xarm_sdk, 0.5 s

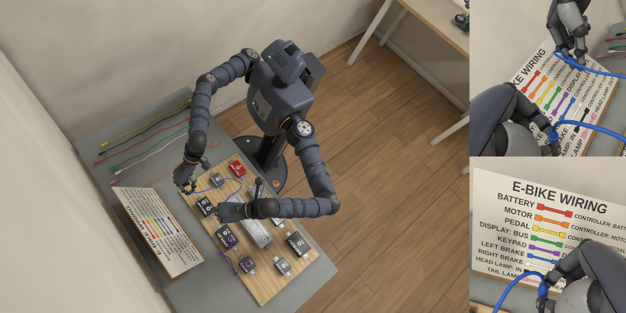R 611 231 284, -16 40 -90, 99 2 -16, 0, tips 14 39 123, 17 60 127, 6 45 63, -10 42 56, -20 38 54. L 551 362 282, 18 -18 -97, -85 47 -25, 0, tips 14 -36 124, 16 -57 126, 7 -45 63, -10 -42 56, -20 -38 54. Base. Camera 794 599 1448, -32 -32 -89, -86 50 12
right.set_servo_cartesian([610.5, 231.4, 284.2, -169.8, -23.7, 87.2])
right.set_gripper_position(0)
right.move_thumb(13.7, 38.7, 123.2)
right.move_index(16.8, 59.7, 126.8)
right.move_middle(6.4, 45.1, 63.2)
right.move_ring(-9.7, 42.2, 56.1)
right.move_little(-20.3, 38.0, 54.0)
left.set_servo_cartesian([551.0, 362.1, 282.4, -165.5, -3.8, -120.0])
left.set_gripper_position(2)
left.move_thumb(14.2, -35.5, 123.7)
left.move_index(15.9, -56.7, 125.8)
left.move_middle(6.6, -44.7, 63.0)
left.move_ring(-10.0, -42.3, 56.2)
left.move_little(-20.2, -38.3, 54.2)
base.move(0.0, 0.0, 0.0)

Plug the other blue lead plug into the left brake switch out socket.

right.set_servo_cartesian([608.9, 235.3, 283.9, -169.8, -23.5, 87.3])
right.set_gripper_position(4)
right.move_thumb(18.2, 63.1, 112.0)
right.move_index(19.7, 36.0, 117.2)
right.move_middle(6.4, 45.2, 63.1)
right.move_ring(-9.9, 41.7, 56.1)
right.move_little(-19.8, 38.4, 54.5)
left.set_servo_cartesian([549.6, 365.7, 282.5, -165.4, -4.0, -119.9])
left.set_gripper_position(0)
left.move_thumb(18.1, -61.8, 112.6)
left.move_index(21.6, -28.9, 111.5)
left.move_middle(6.5, -44.8, 63.3)
left.move_ring(-10.6, -41.9, 56.2)
left.move_little(-19.3, -38.4, 54.7)
base.move(23.8, 3.0, 14.7)
